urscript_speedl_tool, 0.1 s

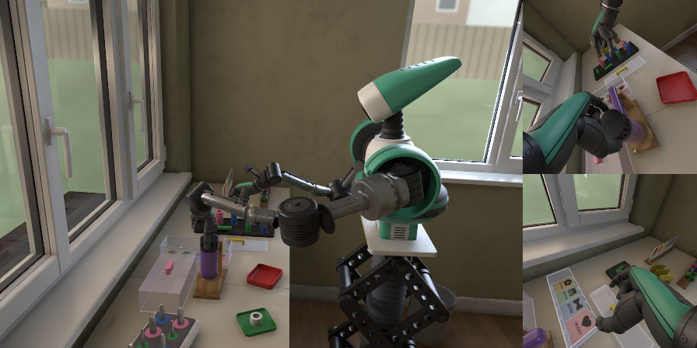R -84 627 1444, -43 86 -26, -52 0 85, 42, tips 15 8 124, 15 85 125, 6 44 74, -10 40 66, -21 39 59. L -145 623 1169, 1 100 -1, 4 -1 -100, 32, tips 15 -15 124, 16 -80 125, 6 -44 67, -10 -40 59, -21 -41 54. Base. Camera 1563, 1 32 95, 100 -4 0

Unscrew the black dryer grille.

speedl(in_tool([0.000, 0.000, 0.000, 0.00, 0.00, 0.00]), a=5) # right
rq_move(145) # right
set_thumb([0.000, 0.000, 0.000]) # right
set_index([0.000, 0.000, 0.000]) # right
set_middle([0.000, 0.000, 0.000]) # right
set_ring([0.000, 0.000, 0.000]) # right
set_little([0.000, 0.000, 0.000]) # right
speedl(in_tool([0.000, 0.007, -0.002, -0.02, 0.02, -1.50]), a=5) # left
rq_move(206) # left
set_thumb([-0.008, 0.041, 0.010]) # left
set_index([-0.005, -0.042, 0.012]) # left
set_middle([0.000, 0.000, -0.018]) # left
set_ring([0.001, -0.010, -0.015]) # left
set_little([0.000, -0.003, -0.012]) # left
set_base([0.000, 0.000, 0.00])
